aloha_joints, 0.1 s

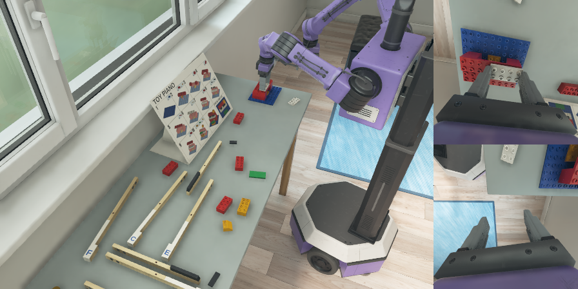R joints 140 39 32 121 -47 -66 138, 426 -199 851, 0 0 -100, 91 41 0, 70. L joints 110 0 50 70 -33 -74 87, 547 -11 810, 0 0 -100, -21 98 0, 56. Torso joints 658. Base. Camera -163 1350 1763, 44 -60 -66, -81 -59 -1
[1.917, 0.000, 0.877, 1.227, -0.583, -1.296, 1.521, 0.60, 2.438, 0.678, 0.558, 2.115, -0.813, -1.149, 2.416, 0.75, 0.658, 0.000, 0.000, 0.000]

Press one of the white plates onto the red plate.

[1.907, -0.004, 0.870, 1.220, -0.587, -1.287, 1.523, 0.49, 2.438, 0.678, 0.558, 2.115, -0.813, -1.149, 2.416, 0.75, 0.658, 0.000, 0.000, 0.000]
